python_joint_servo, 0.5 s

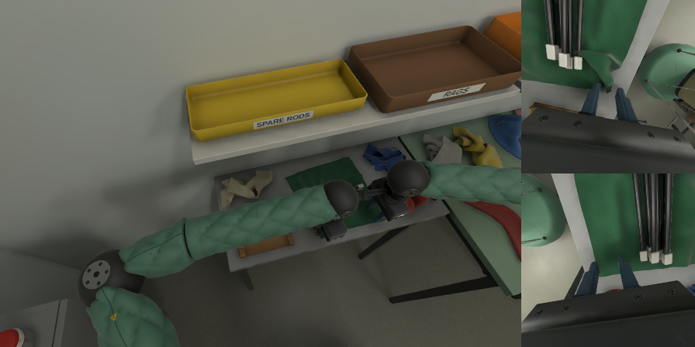R joints 90 52 -89 123 90 -90 -24, 636 -180 29, 0 1 -100, 100 10 0, 35. L joints 89 32 -88 119 90 -92 3, 619 1 32, 0 0 -100, -100 -10 0, 28. Torso joints 448. Base. Camera 417 211 748, 52 -9 -85, -21 -98 -3
right.servo_j([1.574, 0.899, -1.561, 2.154, 1.570, -1.572, -0.414])
right.gripper.move(0.035)
left.servo_j([1.556, 0.560, -1.536, 2.082, 1.564, -1.599, 0.050])
left.gripper.move(0.028)
torso.move(0.448)
base.move(0.000, 0.000, 0.000)

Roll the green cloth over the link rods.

right.servo_j([1.554, 0.899, -1.570, 2.153, 1.547, -1.558, -0.414])
left.servo_j([1.535, 0.560, -1.550, 2.083, 1.537, -1.586, 0.050])
